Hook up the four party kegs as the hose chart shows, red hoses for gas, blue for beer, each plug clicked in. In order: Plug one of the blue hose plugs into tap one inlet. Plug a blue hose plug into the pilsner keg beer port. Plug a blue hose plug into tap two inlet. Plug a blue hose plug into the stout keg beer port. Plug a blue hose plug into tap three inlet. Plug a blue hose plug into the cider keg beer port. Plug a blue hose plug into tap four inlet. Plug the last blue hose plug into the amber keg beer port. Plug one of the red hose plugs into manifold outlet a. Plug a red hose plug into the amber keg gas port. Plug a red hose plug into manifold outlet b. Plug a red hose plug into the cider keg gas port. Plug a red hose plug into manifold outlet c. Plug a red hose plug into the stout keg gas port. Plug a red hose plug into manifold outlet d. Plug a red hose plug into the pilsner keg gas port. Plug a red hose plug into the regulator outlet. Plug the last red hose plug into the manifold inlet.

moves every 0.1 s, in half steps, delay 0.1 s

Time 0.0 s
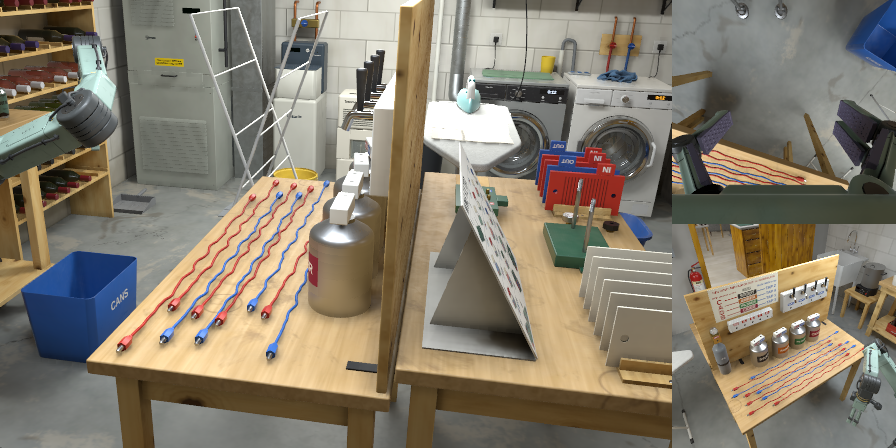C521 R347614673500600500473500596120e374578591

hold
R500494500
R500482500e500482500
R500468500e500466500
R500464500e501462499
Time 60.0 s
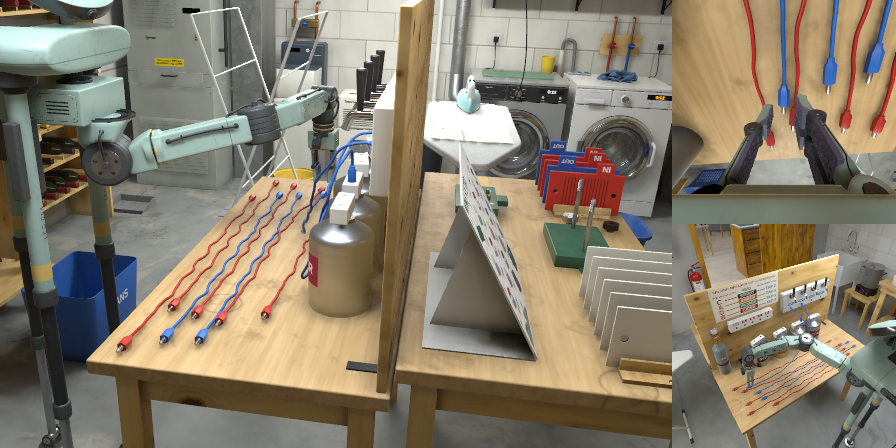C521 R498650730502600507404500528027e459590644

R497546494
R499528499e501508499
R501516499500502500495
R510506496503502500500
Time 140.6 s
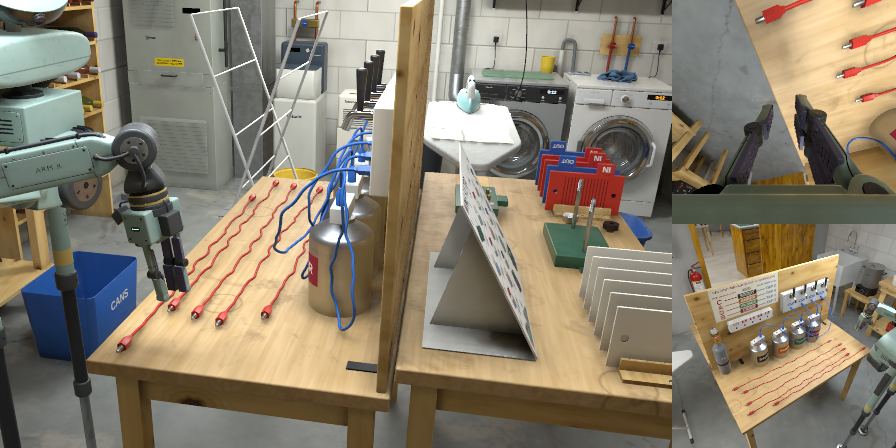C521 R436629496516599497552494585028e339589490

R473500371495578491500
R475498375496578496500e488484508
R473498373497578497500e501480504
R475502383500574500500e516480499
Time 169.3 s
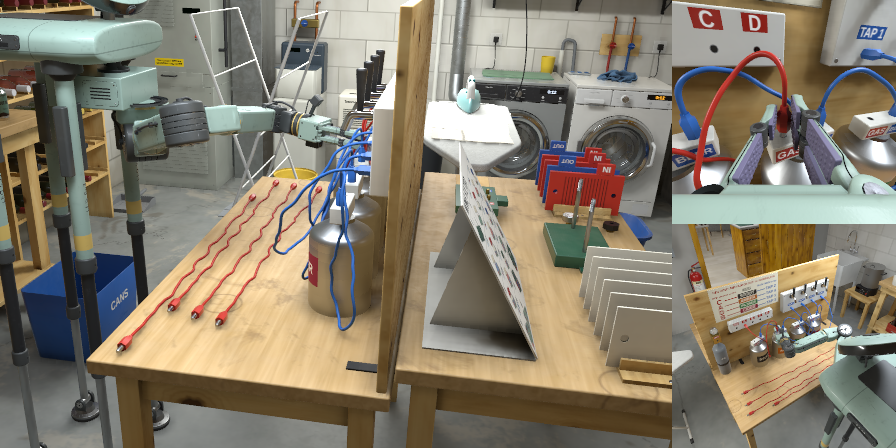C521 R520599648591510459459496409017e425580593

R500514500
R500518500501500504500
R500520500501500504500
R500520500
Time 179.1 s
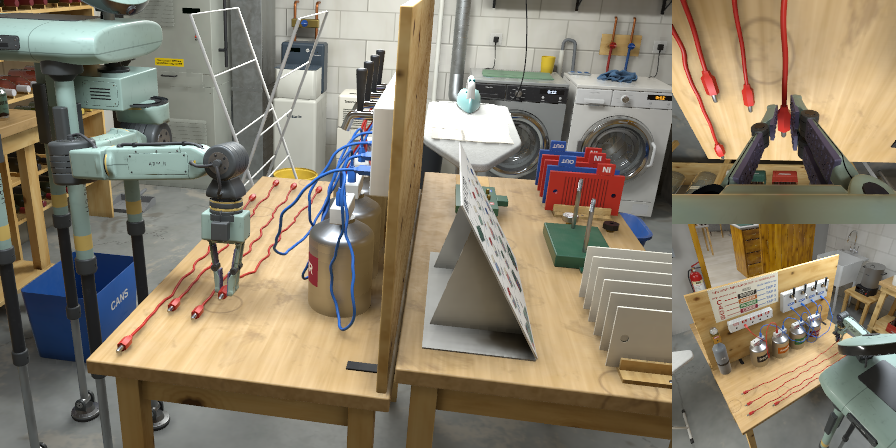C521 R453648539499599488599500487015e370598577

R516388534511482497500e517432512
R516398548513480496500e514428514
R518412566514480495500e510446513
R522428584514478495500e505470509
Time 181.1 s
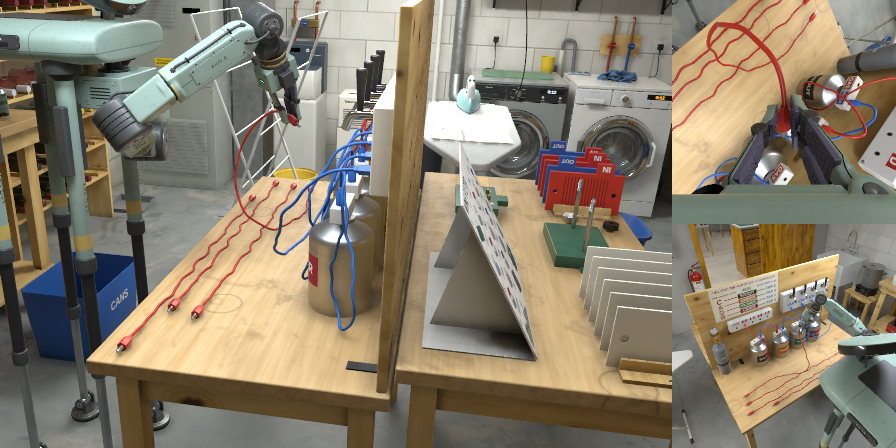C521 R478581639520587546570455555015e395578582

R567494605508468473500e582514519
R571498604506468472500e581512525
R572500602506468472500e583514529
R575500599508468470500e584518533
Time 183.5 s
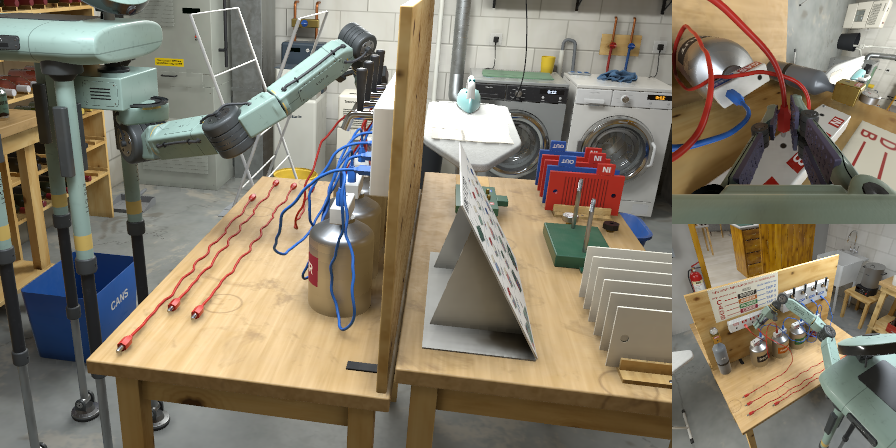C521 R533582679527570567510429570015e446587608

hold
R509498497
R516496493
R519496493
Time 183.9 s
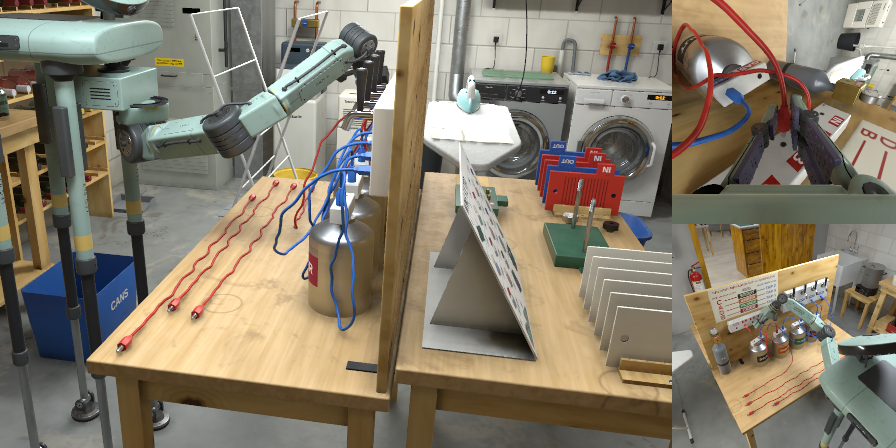C521 R534582679527570567510429570015e446587608

R516498496
R514498498500502500500
R513500499
R510500499
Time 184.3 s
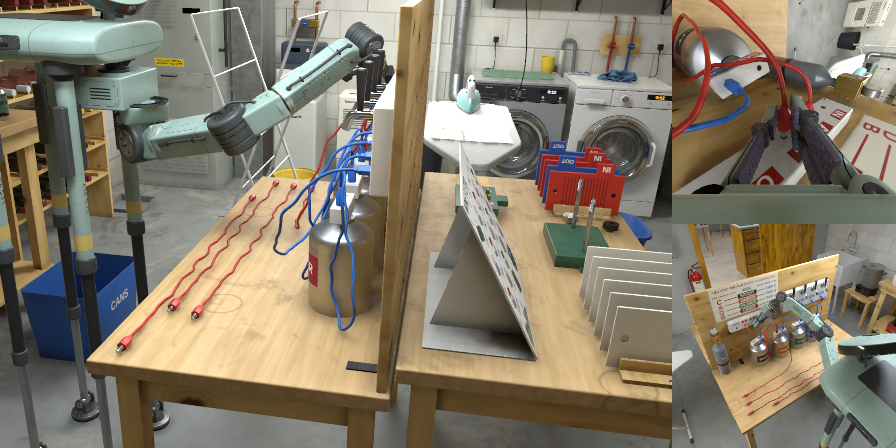C521 R537581677527570567510429570015e448586610

R507500499
hold
hold
hold
R507502499
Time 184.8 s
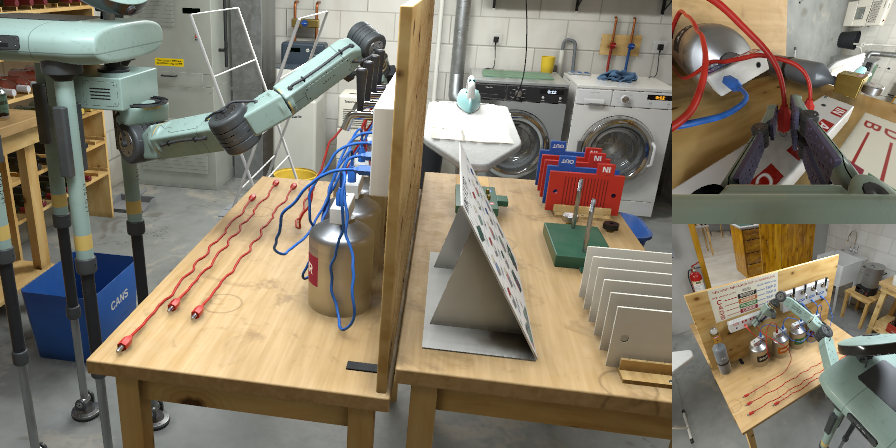C521 R538581677527570567510429570015e449586611

R511502497
R516502496
R517502495499504499500e501492504
R514502495e500492503
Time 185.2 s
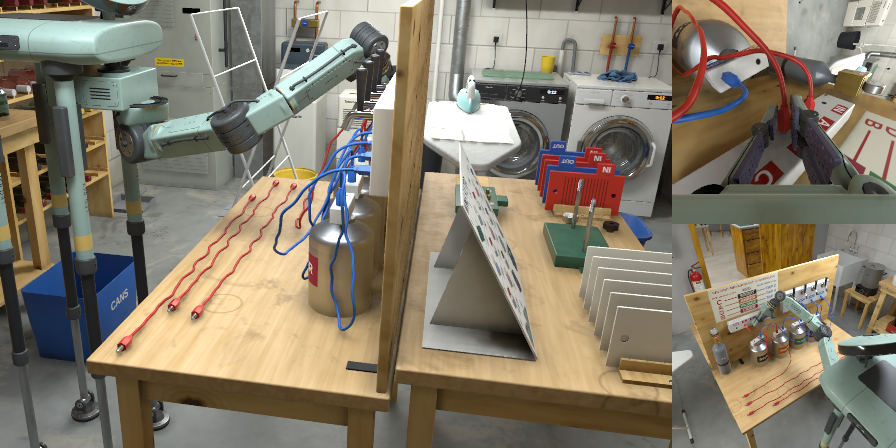C521 R540581677527570567510429570015e450586613

R519502493e498496504
R521504491501504499500
R523504492502506496500
R517504492
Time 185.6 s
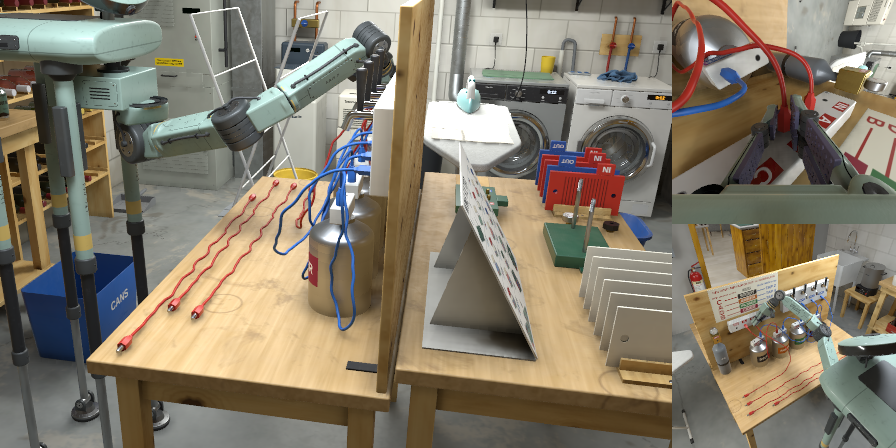C521 R541581677527570567510429570015e450584614

hold
hold
R507502496499502499500
R501502499500500500512
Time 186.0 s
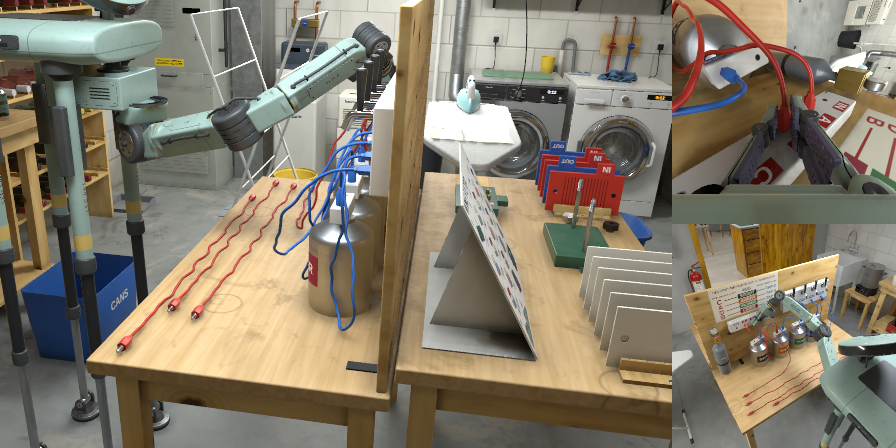C521 R541581677527570567510429570015e451585614

R500500500
hold
hold
hold
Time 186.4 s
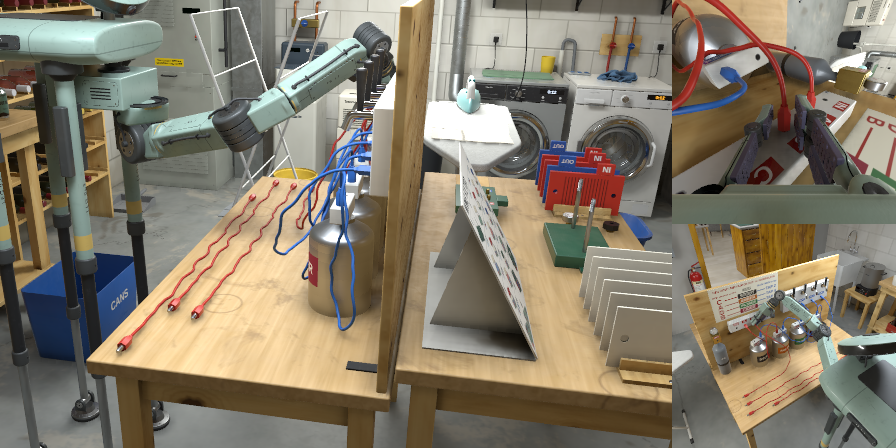C521 R541581677527570567510429570027e451585614

R500502500
hold
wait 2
R494494494
R486486488
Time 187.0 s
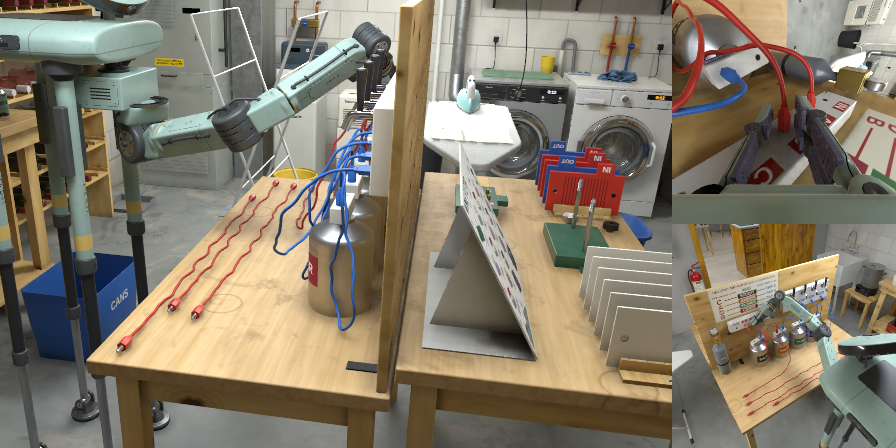C521 R541581677527570567510429570027e450585614

R469472482499498499500
R451462480497496497500
R428456480496494496500e457482461
R408456488493490493500e453480456
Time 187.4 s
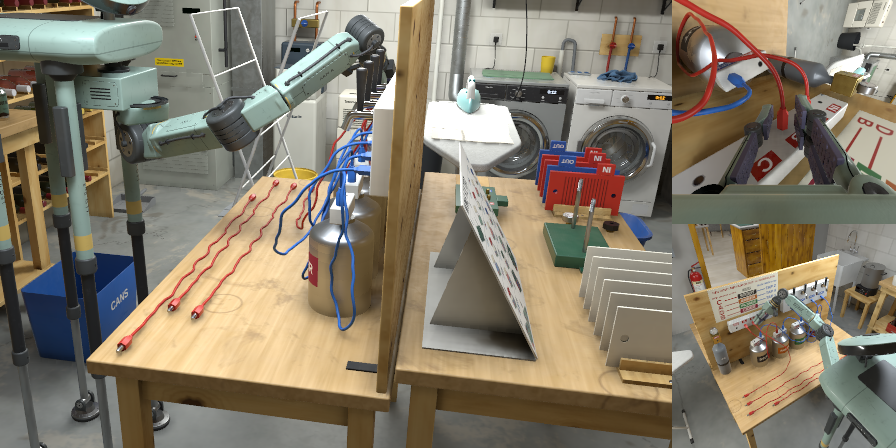C521 R535576674527570566509430571027e447583610

R399468507486482491500e454482464
R402486530478474488500e467484477
R412514556468466486500e486482497
R425536575462458486500e507478516
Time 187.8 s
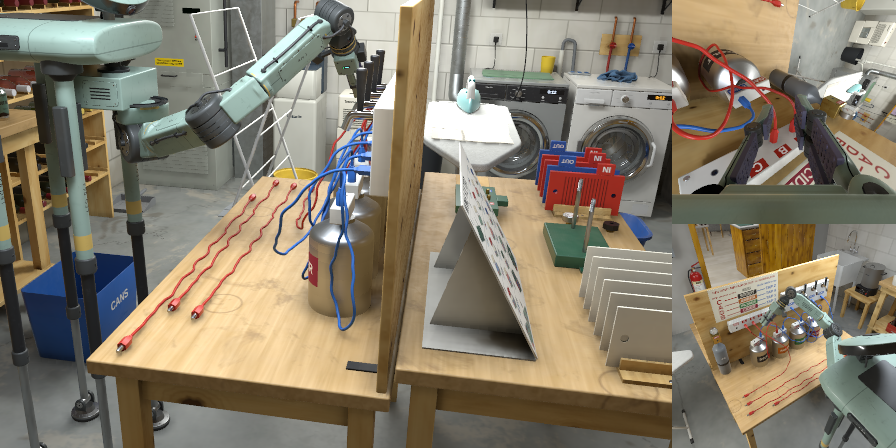C521 R519570673526573563499435576027e438580602

R440556590458452488500e525478535
R450568598458450488500
R459576599464450488500
R465580597469450488500
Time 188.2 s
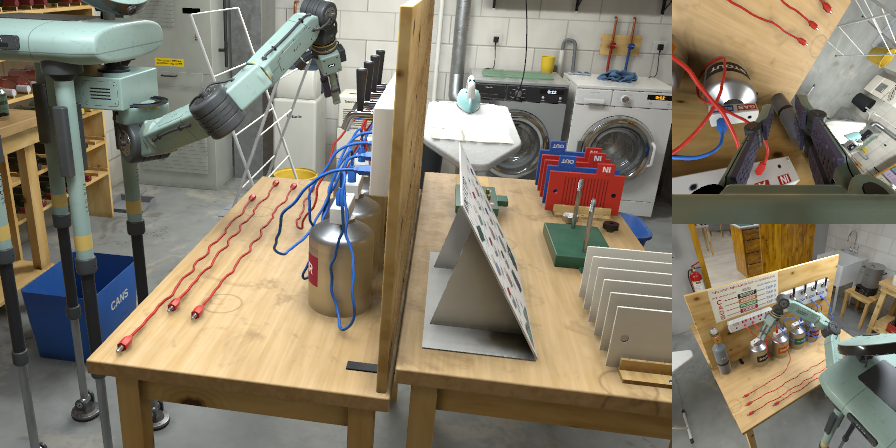C521 R503580692516588545464462585027e442576608

R471586597475450488500e548508554
R475588598479450490500e548510559
R478586596482452490500e547516561
R476590597483450491500e549522569
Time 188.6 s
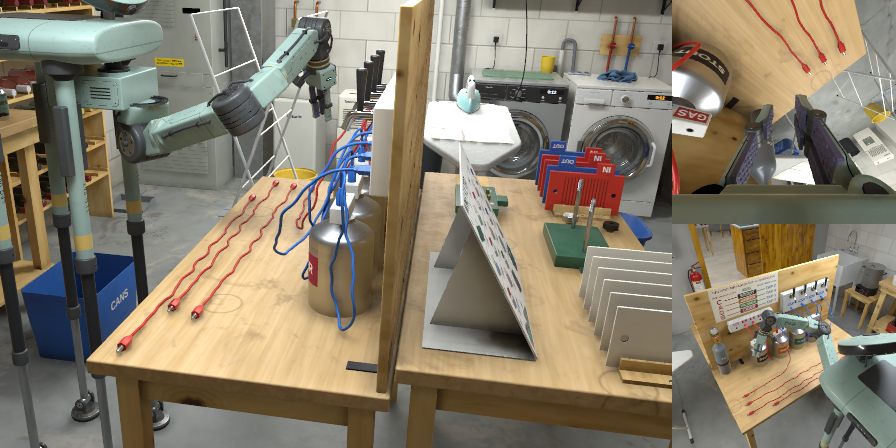C521 R497595709511594533437481575027e451577619

R478588596485450493500e548524573
R478590596485450493500e546526580
R479590591485452493500e542528584
R482590583486456494500e535528580
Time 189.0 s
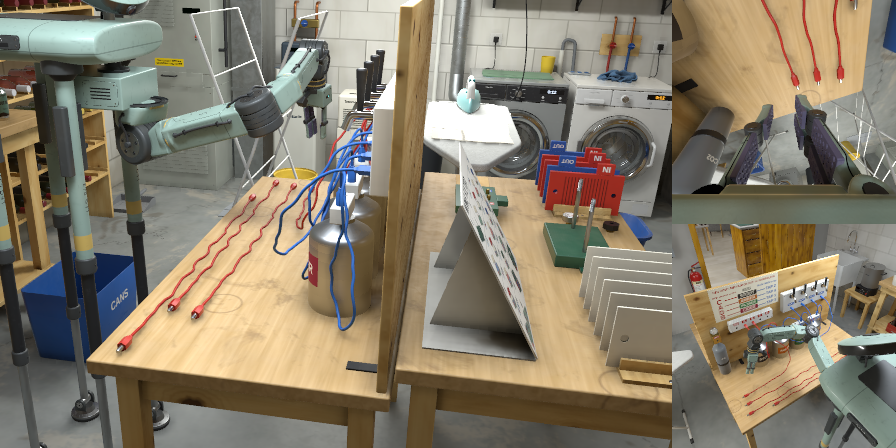C521 R492616731506597523411494546027e461582635

R486584566489462497500
R488578548490470498500
R494560525494480500500
R498540510497490500500
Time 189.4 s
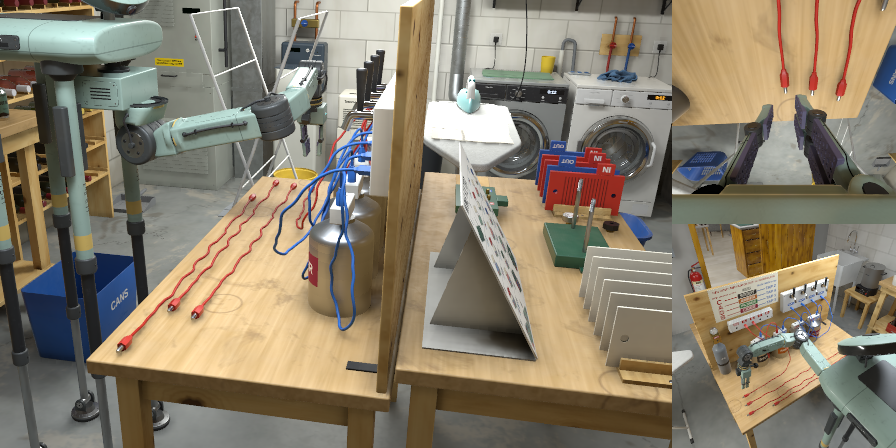C521 R488633746503599515402500520027e467588649

R501518501
R500506500
hold
hold
R500512497500498500500
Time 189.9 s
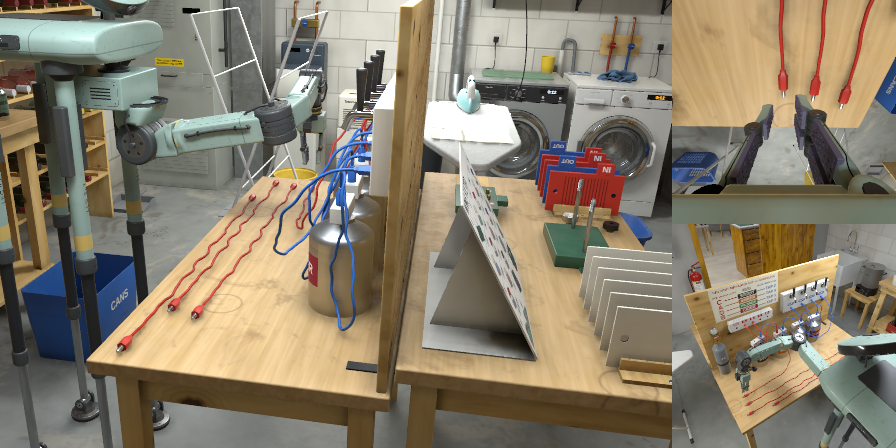C521 R488639747502599514401500515027e468591651

R500528492e500508492
R499554484499498499500e500520483
R499570479497496500500e500528480
R498578480e502536484
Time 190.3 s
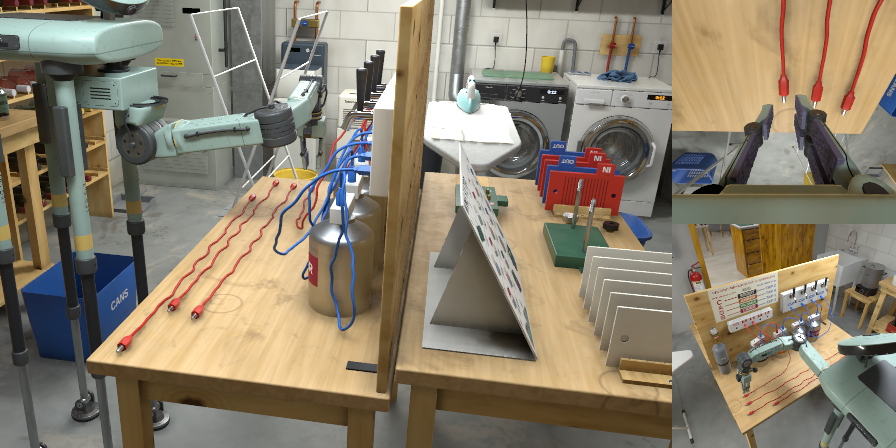C521 R488642746502599514401500515027e468593649

R499570487e502534487
R499554493e502526493
R500538497
R501524499
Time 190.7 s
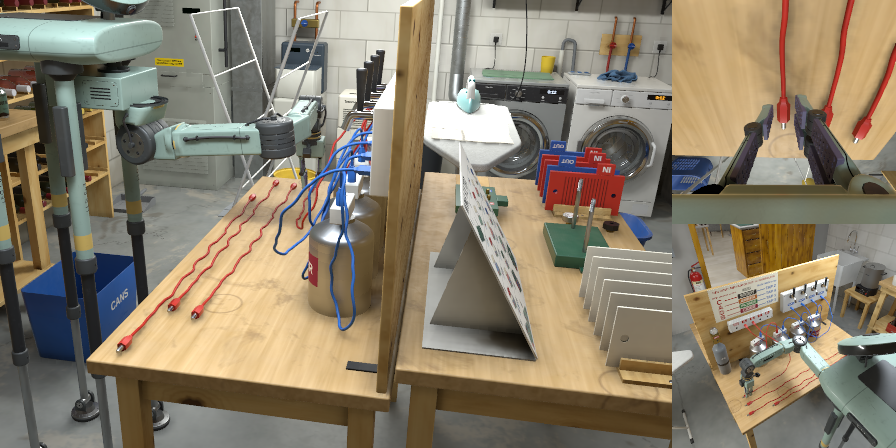C521 R488658742502599513401500513027e469599646

R500514500500498500500
hold
hold
hold
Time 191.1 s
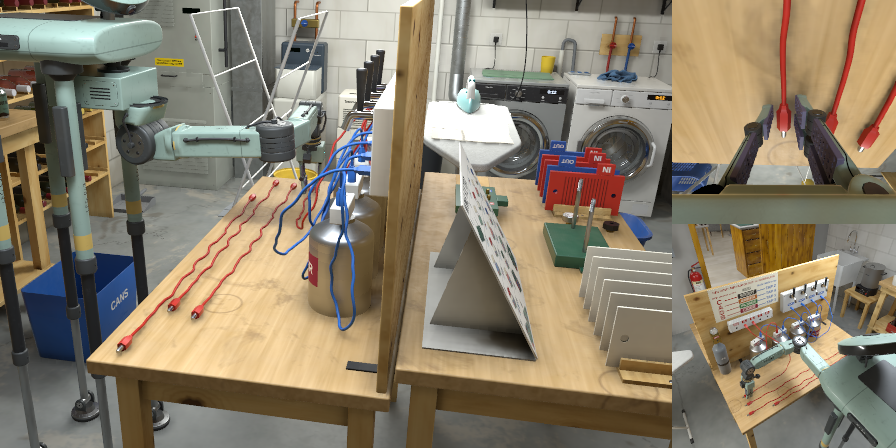C521 R488661742501599513401500512027e469601646

R500504500499500499473
hold
hold
hold
hold
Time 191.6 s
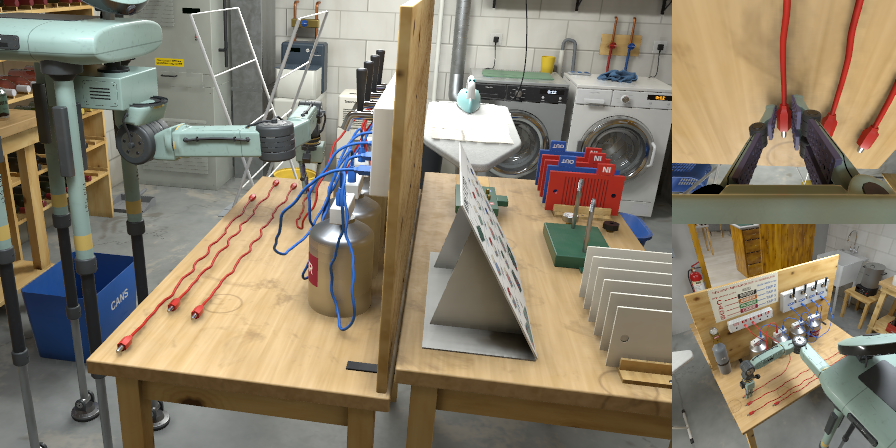C521 R487661742502599512401500512019e469601646

hold
hold
hold
hold
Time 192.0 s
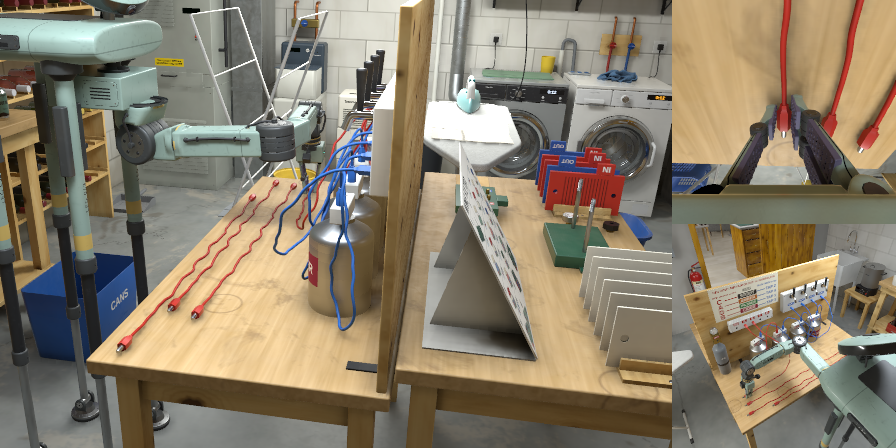C521 R487661742502599512401500512017e469601646

hold
R503492497
R503480497499500499500
R502456493496496496500
R500432489492494491500
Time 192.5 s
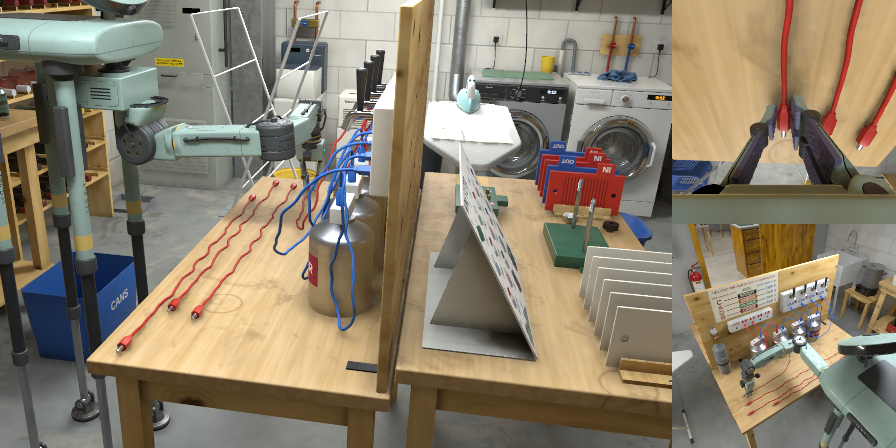C521 R488659742502599512401501512017e469600646

R502410479489490486500e490436501
R502398470488486484500e483424491
R495410457498480486500e477446458
R487424446510474488500e469476421
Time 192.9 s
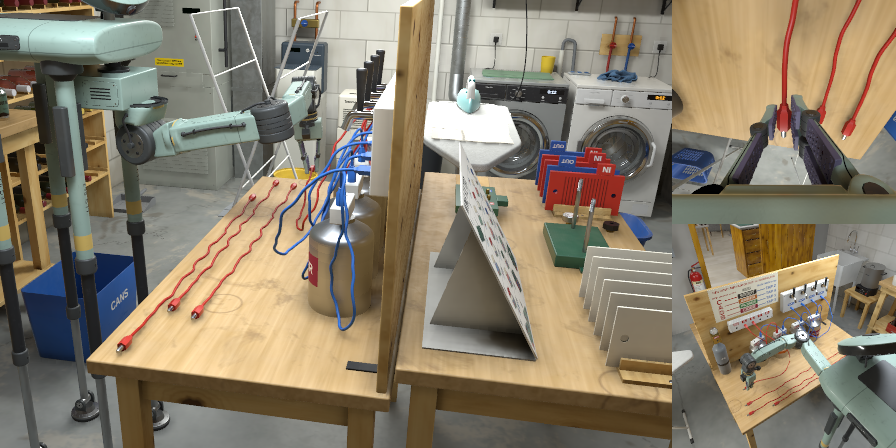C521 R488640737512599506401512503017e467589645

R485442426517472486500e459502390
R485448409516474485500e448512378
R488452395513480482500e435518374
R490454391510484482500e425518381
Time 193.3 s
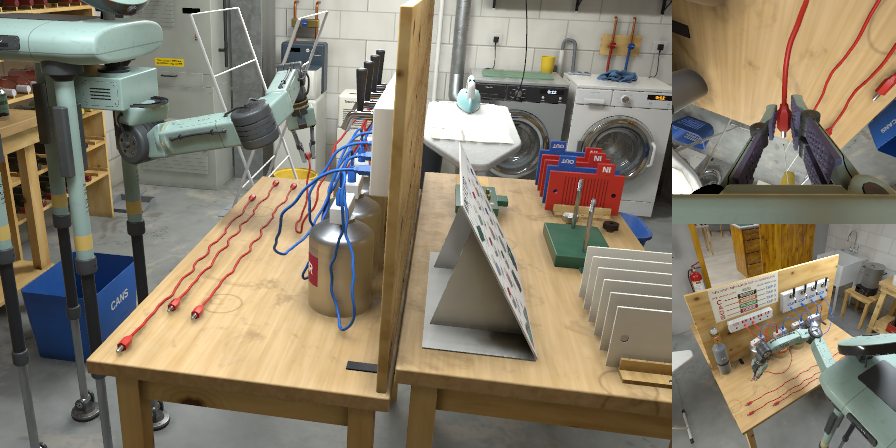C521 R485628721520596519404523487017e458587625

R494452387508488479500
R497450384503492477500
R499446380496498476500
R500444381491502476500e411500430
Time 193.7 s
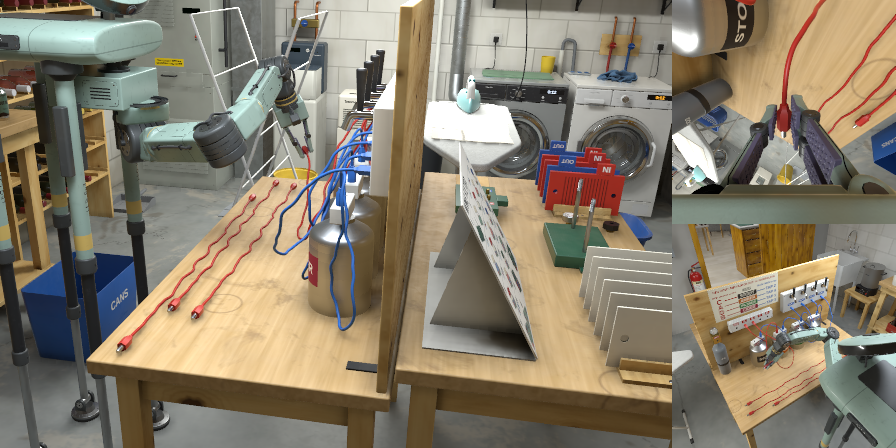C521 R484618698534591526410539481017e442591602

R502440380485506476500e410490437
R500438378484508477500e411484450
R497438378478512477500
R496438374472516480500
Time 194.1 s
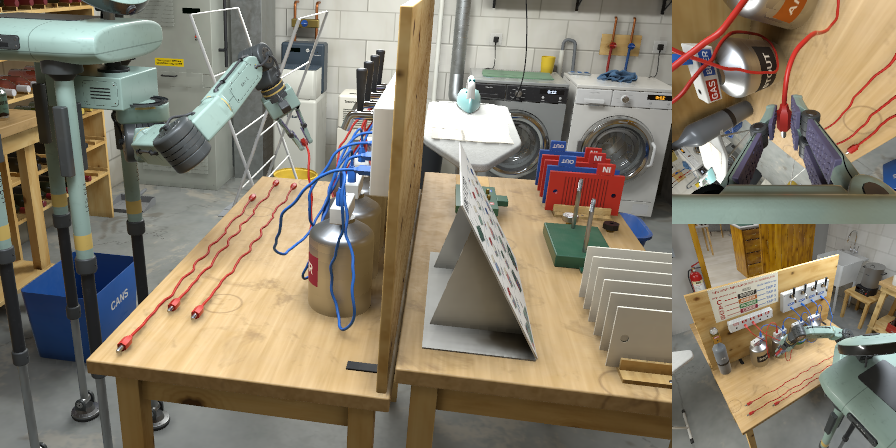C521 R484605673550585516417552480017e424591589

R493438377468520481500e421468475
R490438374465522481500e420464482
R488438374461522482500e398442489
R486442372458520485500e393436497
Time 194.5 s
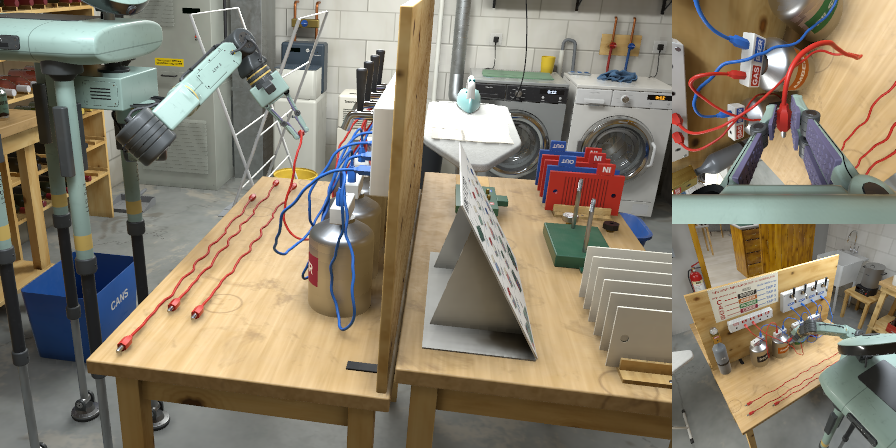C521 R482593648562578490422559478017e407585583

R489448370454518489500e404452500
R492456367452516490500e421476501
R499470368451514495500e434490500
R503478367448510497500e436496500
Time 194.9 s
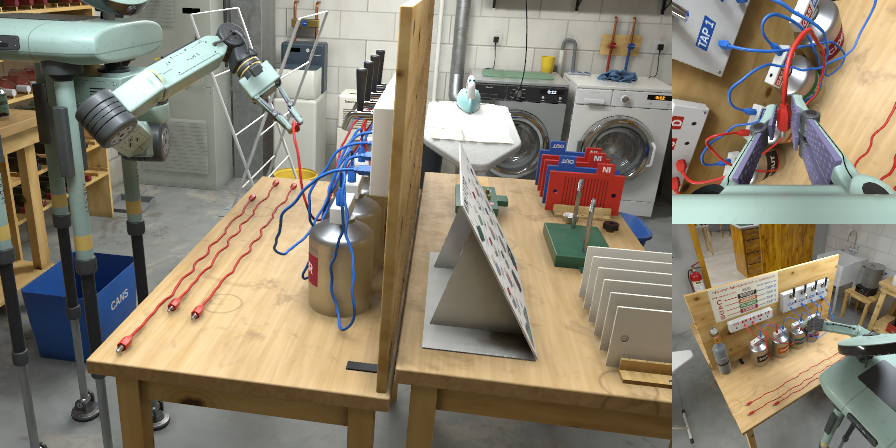C521 R480583621564565459424556468017e387576582

R507488371448506500500
R512494370446502502500e449526493
R513498377446496504500
R517502379446492507500
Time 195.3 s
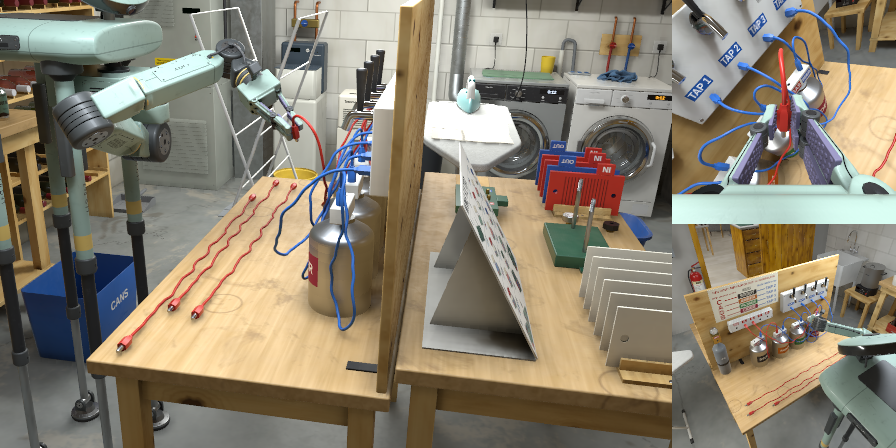C521 R482580594562546437422541452017e375577582

R524506392446486507500
R538514406449478507500
R564526436452470507500
R586536462456466506500
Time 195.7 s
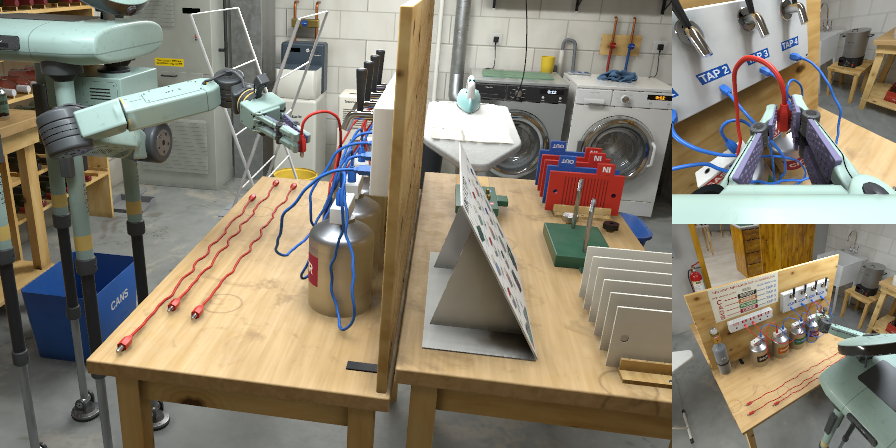C521 R488582573568525431427515433017e365584581

R592542478467476503500
R584542481480488500500
R567538486489496497500
R547534494494498497500
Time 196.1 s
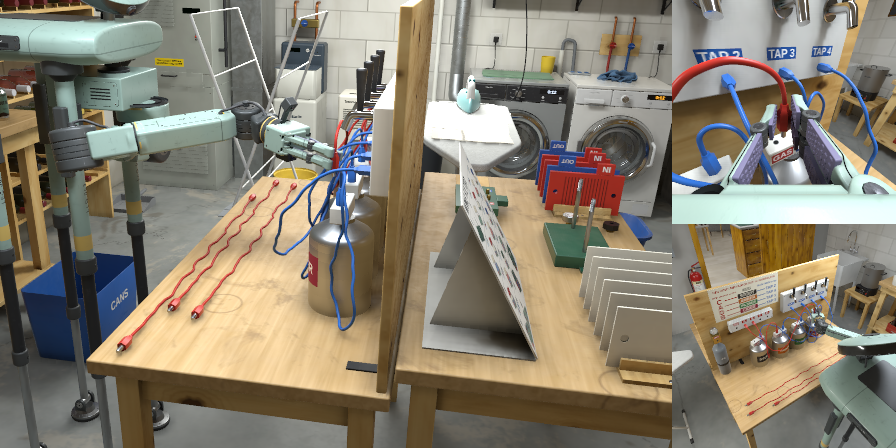C521 R505589568577512437437499423017e371592578

R527528499
R513518502
R504510502
hold
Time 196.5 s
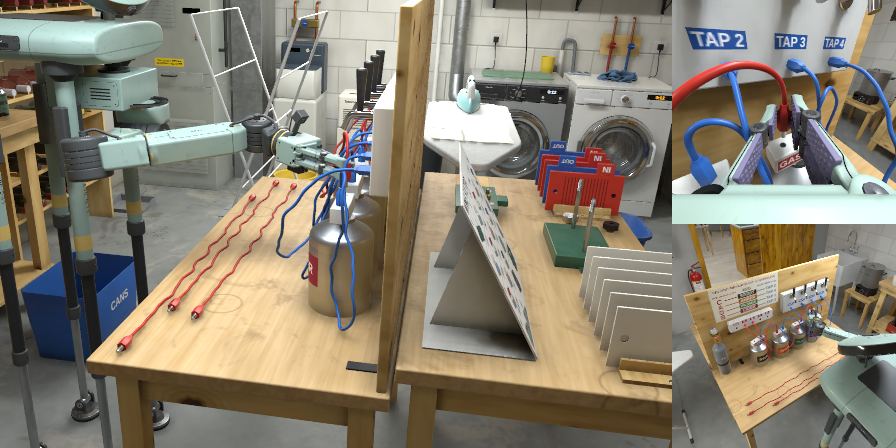C521 R510594567577510437437498422017e377596577

hold
hold
hold
hold
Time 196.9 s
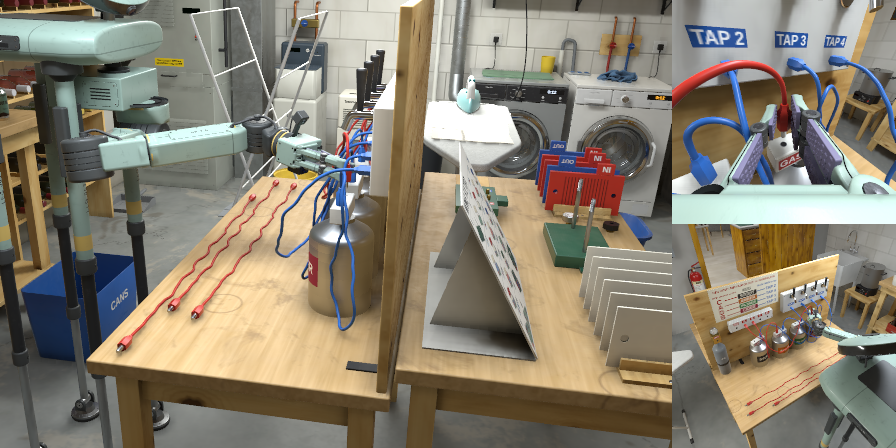C521 R510594567577511437437498422017e377596577

hold
hold
R500506500
R500514500497500500500
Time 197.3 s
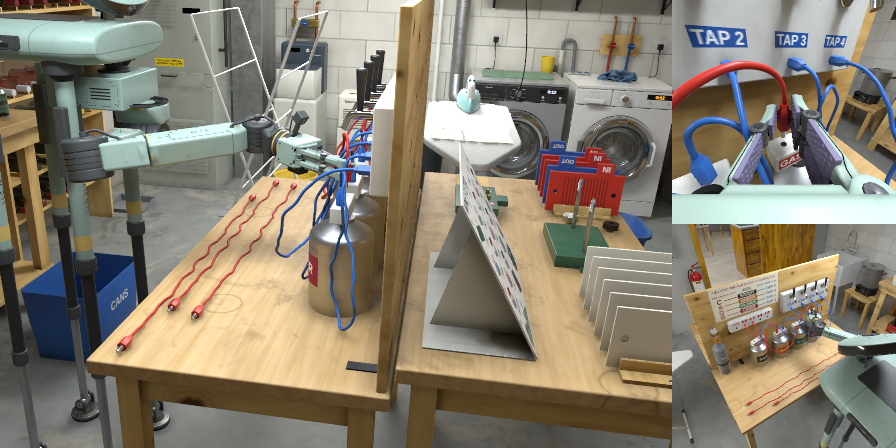C521 R510594567577511437437498422017e377596577

R500518500
R500516500
R500512500
R500510500
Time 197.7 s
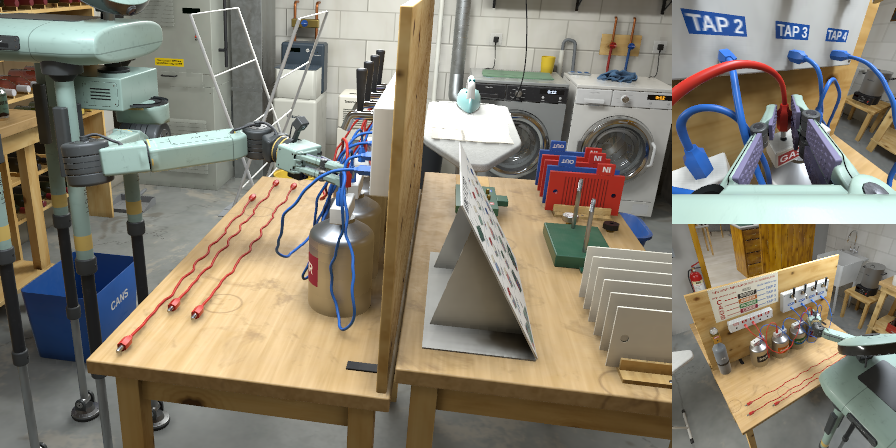C521 R510597567577510437437497422017e377598577

R500510500
R500510500
hold
hold
